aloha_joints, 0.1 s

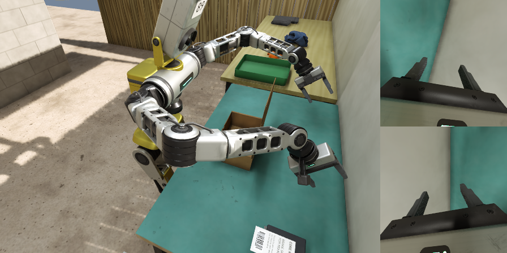R joints 108 37 -111 82 -99 45 129, 654 -173 201, 66 19 -73, -71 -17 -69, 78. L joints 108 58 -109 88 86 -43 -56, 625 309 203, 69 -19 -70, 72 8 69, 78. Torso joints 422. Base. Camera 464 -699 745, -33 68 -65, 90 43 -1
[1.880, 1.012, -1.899, 1.528, 1.507, -0.745, -0.976, 0.71, 1.885, 0.650, -1.936, 1.435, -1.727, 0.778, 2.250, 0.71, 0.422, 0.000, 0.000, 0.000]

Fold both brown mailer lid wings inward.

[1.886, 1.021, -1.899, 1.543, 1.500, -0.748, -0.968, 0.71, 1.893, 0.658, -1.938, 1.452, -1.735, 0.781, 2.260, 0.71, 0.422, -0.016, 0.000, 0.000]
